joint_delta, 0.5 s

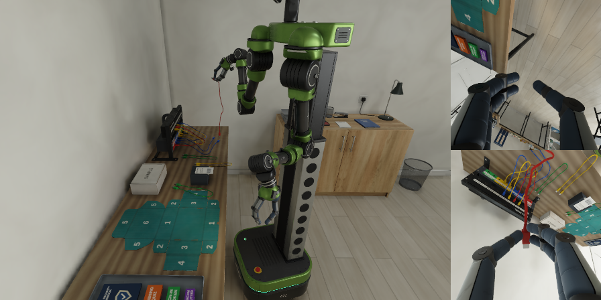R joints 88 24 140 42 -104 -158, 246 -611 1348, 58 -4 -81, -35 89 -29, 6, tips 0 -13 145, 12 10 146, -12 12 147. L joints 33 -23 128 -28 -111 -35, 281 426 992, 33 34 -88, -94 6 -33, 22, tips 0 20 146, 12 -19 147, -12 -19 147. Torso joints 776. Base. Camera 602 1121 1706, -21 -86 -46, -97 24 -1

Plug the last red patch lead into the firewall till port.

R500500500500500500494t500514494i500488495m500486494 L500500500500500500499t500500500i500500500m500500500 B500500500
